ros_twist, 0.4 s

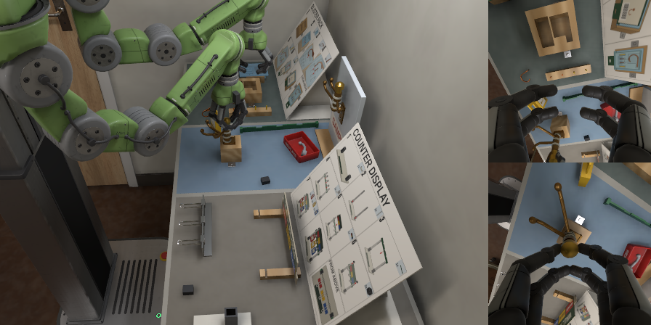R 424 136 146, 0 0 -100, 86 51 0, 21, tips 18 -18 147, 18 19 146, -18 6 142, -18 -5 142. L 507 377 181, 0 0 -100, 98 -21 0, 32, tips 18 24 130, 18 -24 130, -18 -24 131, -18 24 130. Base. Camera 423 -817 887, 3 72 -69, 100 -5 0

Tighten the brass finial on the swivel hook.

right_twist: {linear: {x: -0.004, y: -0.002, z: 0.000}, angular: {x: 0.00, y: 0.00, z: -0.27}}
right_gripper: {position: 0.022}
right_thumb: {thumb_x: 0.000, thumb_y: -0.048, thumb_z: 0.019}
right_index: {index_x: 0.000, index_y: 0.067, index_z: 0.028}
right_middle: {middle_x: 0.000, middle_y: 0.029, middle_z: 0.014}
right_ring: {ring_x: 0.000, ring_y: -0.029, ring_z: 0.014}
left_twist: {linear: {x: 0.000, y: 0.000, z: 0.000}, angular: {x: 0.00, y: 0.00, z: 0.00}}
left_gripper: {position: 0.032}
left_thumb: {thumb_x: 0.000, thumb_y: 0.000, thumb_z: 0.000}
left_index: {index_x: 0.000, index_y: 0.000, index_z: 0.000}
left_middle: {middle_x: 0.000, middle_y: 0.000, middle_z: 0.000}
left_ring: {ring_x: 0.000, ring_y: 0.000, ring_z: 0.000}
cmd_vel: {linear: {x: 0.000, y: 0.000}, angular: {z: 0.000}}
